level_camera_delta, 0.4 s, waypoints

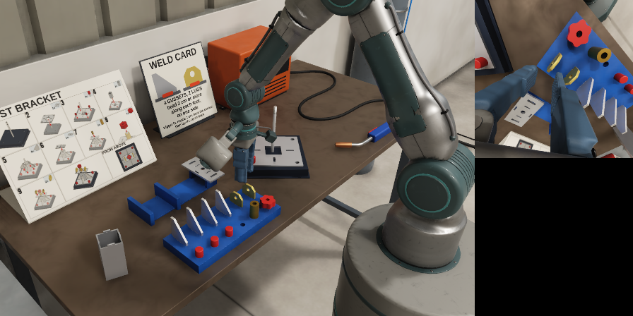R 21 731 1016, -1 100 -1, -36 -1 -93, 30. Base. Camera 1640, 1 55 83, 100 -1 0

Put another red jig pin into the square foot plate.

R470508335501459499500 B500500500
